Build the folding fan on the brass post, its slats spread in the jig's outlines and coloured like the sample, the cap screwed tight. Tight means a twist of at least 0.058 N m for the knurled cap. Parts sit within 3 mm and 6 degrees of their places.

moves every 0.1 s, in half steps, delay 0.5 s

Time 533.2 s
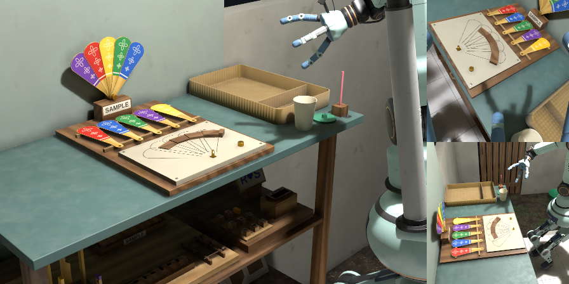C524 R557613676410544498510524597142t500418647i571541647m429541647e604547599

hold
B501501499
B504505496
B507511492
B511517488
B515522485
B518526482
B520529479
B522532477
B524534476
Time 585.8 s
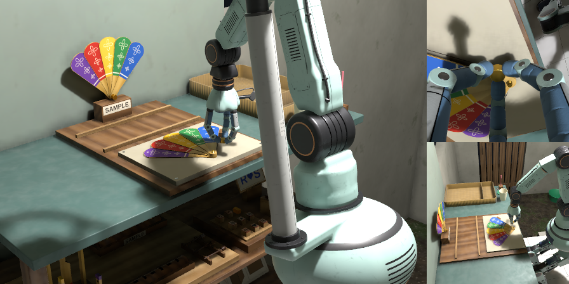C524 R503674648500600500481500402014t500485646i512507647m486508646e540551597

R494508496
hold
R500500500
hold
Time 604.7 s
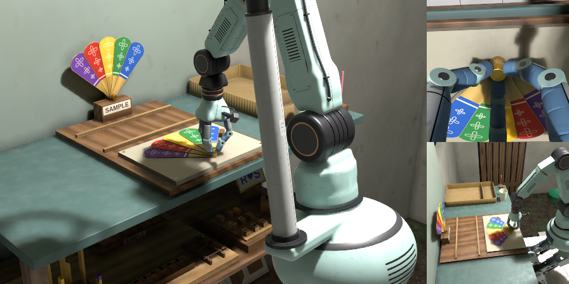C524 R497679643500600500400500492013t500485646i513507646m488507647e537552599

R500500500500610500500
R500500500500610500500
R500500500501610502500
R500500500501610502500
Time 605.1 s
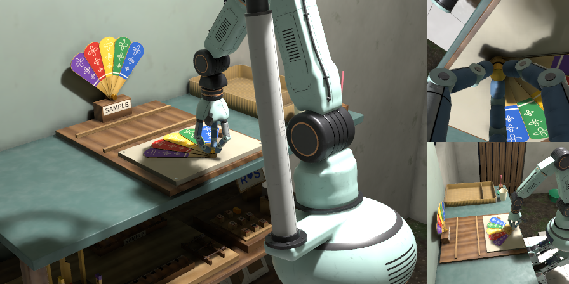C524 R497679643500600500426500567013t500485646i513507646m488507647e537552599

R500500500500610500500
R500500500500610500500
R500500500500612500500
R500500500500610500500
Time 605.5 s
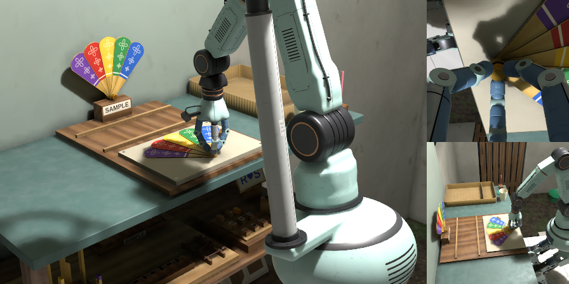C524 R497679643500600500499500600013t500486646i513507646m488507647e537552599

R500500500502610499500
R500500500502612499500
R500500500501610502500
R500500500501602502500
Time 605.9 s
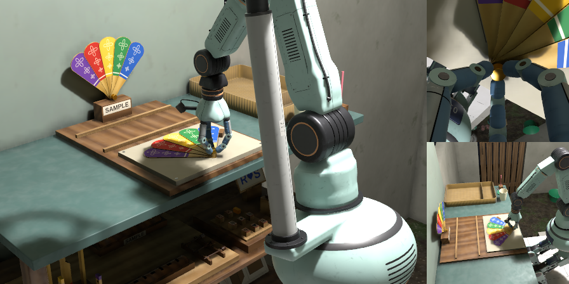C524 R497679643500600500573500569013t500486646i513507646m487507647e537552599

R500500500500566500500
Ri493496497
Rt500505498i494496497m507496497
Rt500504498i496497497m506497497
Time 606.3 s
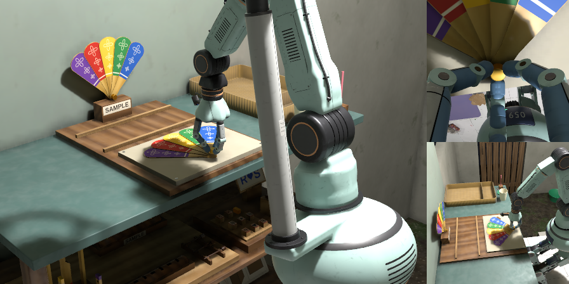C524 R497679643500600500599500483013t500485646i513507646m487507647e537552599

Rt500503499i496498498m504497498
R500500500500498500500t500501499i499499499m502499499
R500500500500488500500t500499500i501501500m499500500
R500500500500450500500t500497500i503502500m497502500
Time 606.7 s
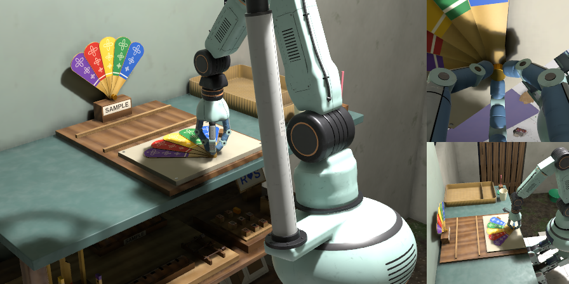C524 R497679643500600500584500446013t500486646i513507646m487507647e537552599

R500500500500412500500t500496500i504502500m496502500
R500500500500396500500i503502500
R500500500500392500500m497502500
R500500500500392500500t500499500
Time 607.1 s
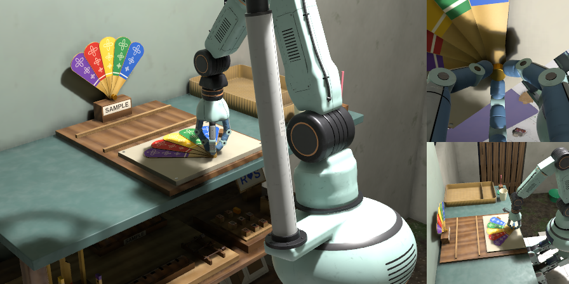C524 R497679643500600500586500450015t500484646i514508646m487507647e537552599

R500500500500392500500
R500498500500392500500
R500498500499392498500
R500500500499392498500
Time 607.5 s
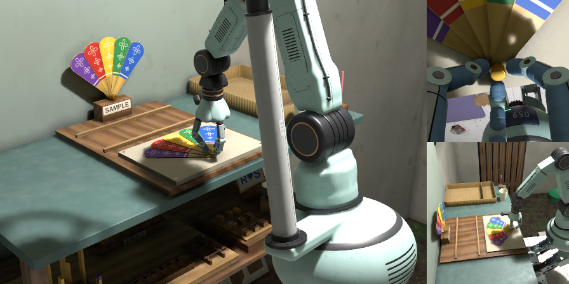C524 R497679643500600500598500519023t500481647i517510646m483509647e537552599

R500500500500392500500
R500500500500392500500
R500500500500394500500
R500500500500392500500
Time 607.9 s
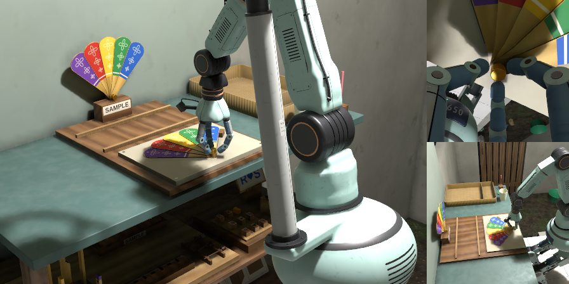C524 R497679643500600500563500578025t500480647i518510646m482510647e537552599

R500500500499392498500
R500500500499392498500
R500500500499392498500
R500500500500392500500
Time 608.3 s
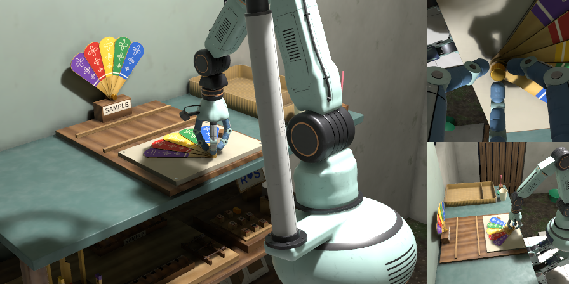C524 R497679643500600501478499598025t500480647i518510646m482510647e537552599

R500500500498394501500
R500500500499394498500
R500500500500394500500
R500500500500392500500
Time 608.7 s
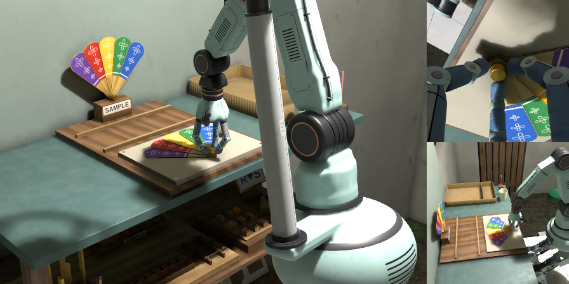C524 R497679643500600500414500551025t500480647i518510646m482510647e537552599

R500500500500392500500
R500500500499390498500
R500500500499398498500
R500500500500438500500
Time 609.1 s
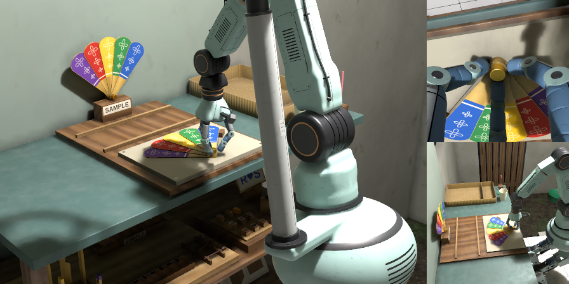C524 R497679643500600500401500483025t500480647i518510646m482510647e537552599

R500500500500476500500
R500498500500496500500
hold
hold
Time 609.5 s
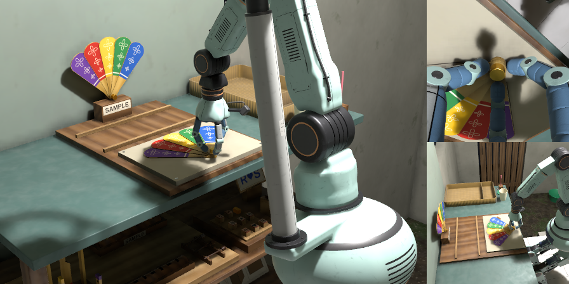C524 R497679642500600500450500413025t500480647i518510646m482510647e537552599

hold
Rt500505500i496498500m505497499
hold
Rt500505500m505497500
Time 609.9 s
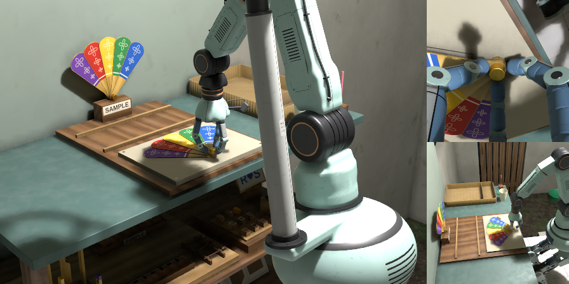C524 R497679642500600500460500408025t500480647i518510646m482510647e537552599

Rt500505500i496498500m504498500
Rt500500499i496498500m500501500
Rt500499499i499499500
Rt500505498i496497498m506496497
Rt500509497i492495495m511493495
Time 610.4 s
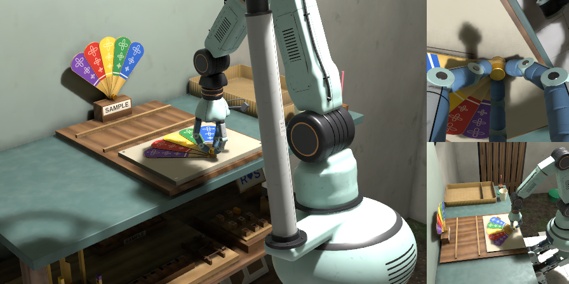C524 R497679643500600500460500409017t500484647i515509646m486508646e537552599

R500502500500524500500i493496496m510494496
R500502500500566500500t500509496i492495495m510494495
R500500500500596500500m509494495
R500500500500606500500i490495494m510493494
R500500500501606502500t500510495i489494494m512492493
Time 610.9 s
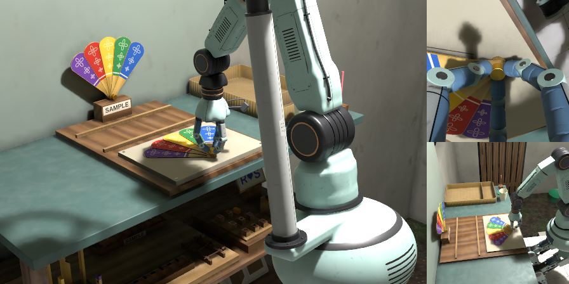C524 R497679642500600500460500409015t500484646i513508647m486508647e537552599

R500502500501606502500t500511494i488493493m513491492
R500500500500606500500
R500500500500606500500t500511495
R500500500500606500500
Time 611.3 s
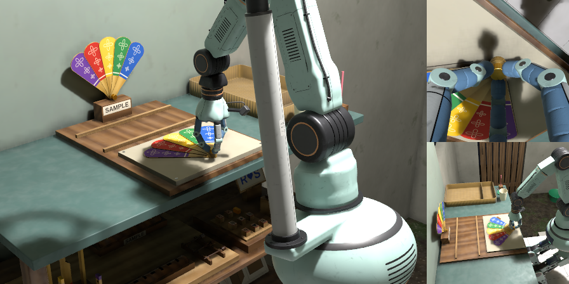C524 R497679643500600500426500433013t500486647i513507646m488508646e537552599

R500500500500606500500
R500500500500606500500
R500500500500608500500
R500500500500606500500
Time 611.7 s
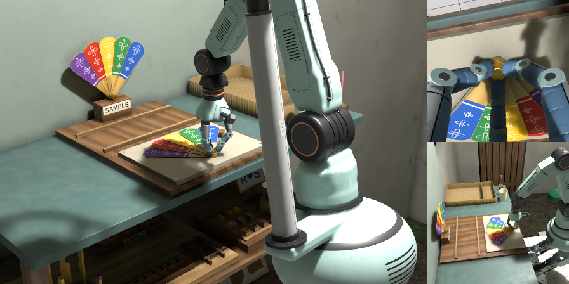C524 R497679643500600500400500505012t500486646i513507646m488507646e537552599

R500502500501604502500
R500500500501606502500
R500500500500606500500
R500502500500606500500i487494493m511490493
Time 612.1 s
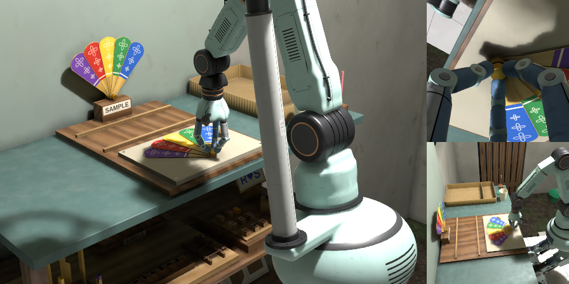C524 R497679643500600500434500575012t500486646i513507646m488507646e537552599

R500500500500606500500t500509496i489496495m509491495
R500500500500608500500t500508497i490498496m507492496
R500502500500606500500m506491496
R500502500502582499500t500508496
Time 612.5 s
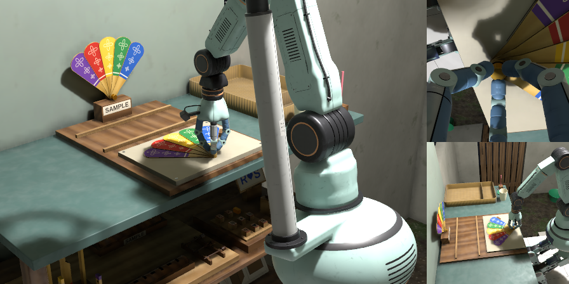C524 R497679643500600500506500600012t500486646i513506646m489508646e537552599

R500500500502542499500t500509495i488499495m507489494
R500500500t500510495i487498494m510491493
Rt500511495i486497494m511490493
Ri485497493m512489492
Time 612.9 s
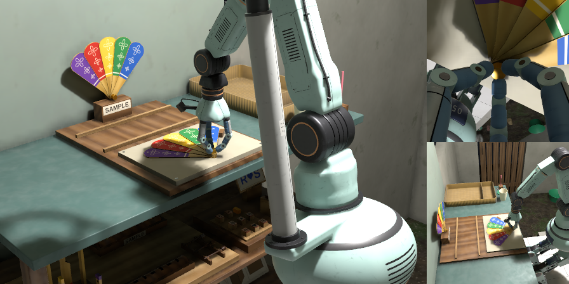C524 R497679643500600500582500558013t500486647i514505646m489509646e537552599

hold
Ri485498493m511489492
hold
hold
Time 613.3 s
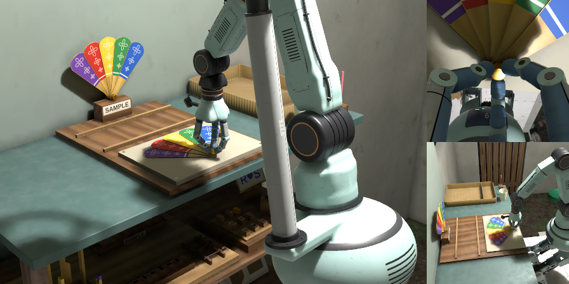C524 R497679643500600500594500533012t500486646i514505646m488507646e537552599

Rt500506498i492499497m506494497
Rt500499500i500499500m501500500
Rt500498500i502501500m498501500
Rt500496500i503502500m496502500
Rt500492500i506505500m493503500
Rt500493499i506506500
Ri503504501m496502500
Rt500499500
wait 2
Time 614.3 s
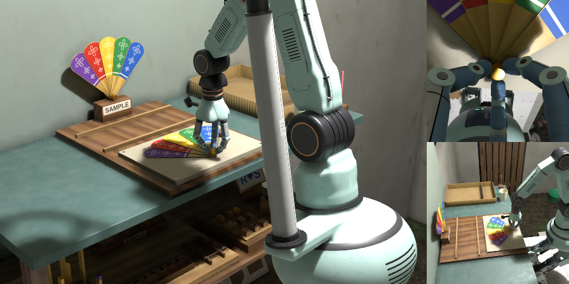C524 R497679643500600500594500533021t500481647i517507646m484509647e537552599

hold
R500480500t500495500i504503500m495503500
R500456500501500502500t500483500i515509500m485509500
R497430503504500505500t500479500i518511500m482511500
R494412506509500508500
R489412512515500514500
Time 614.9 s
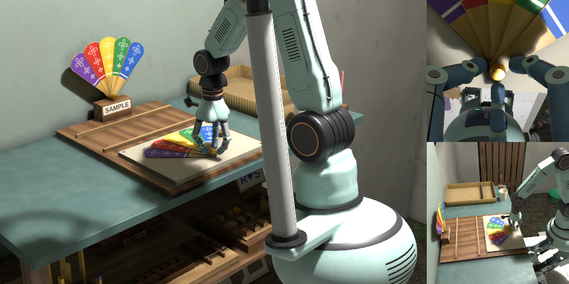C524 R497679643500600500594499533030t500477647i520511647m480511647e537552599

R484420516521500520500
R483428518525500525500
R481432519527500525500m499500500
R483436518527500525500
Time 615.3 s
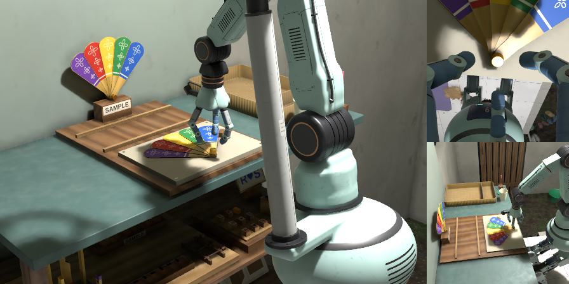C524 R496668643498600503594501533062t500460647i534519647m467520647e542550594

R481436519527500525500
R482436521527500525500
R482436521527500525500
R483438518527500525500
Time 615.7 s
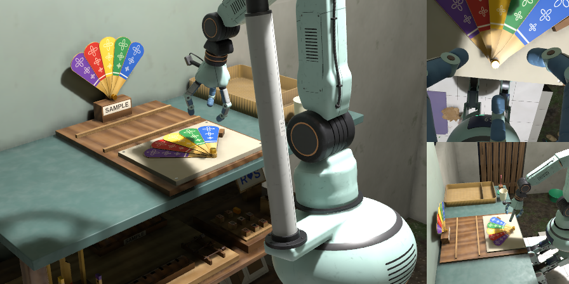C524 R493650647482597519593510534073t500455647i538522647m462522647e553546581

R481438519527500525500
R481436519527500525500
R481438519525500525500
R484446516522500522500
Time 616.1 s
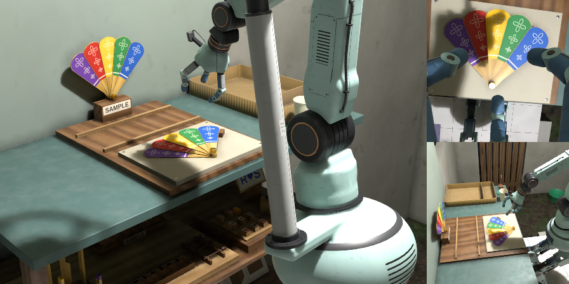C524 R488634652464584540590521538073t500455647i538522647m461522647e564546569

R490460514518500517500
R494478508511500509500
hold
hold
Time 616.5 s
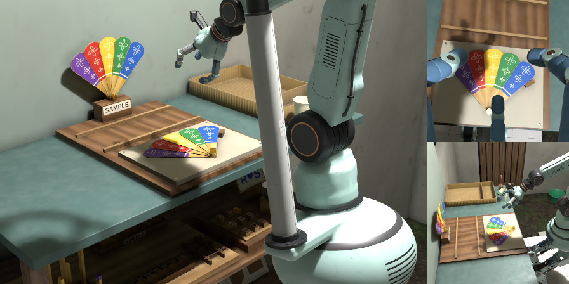C524 R483620657450567555586530542073t500455647i538522647m461522647e570547563

hold
hold
hold
hold
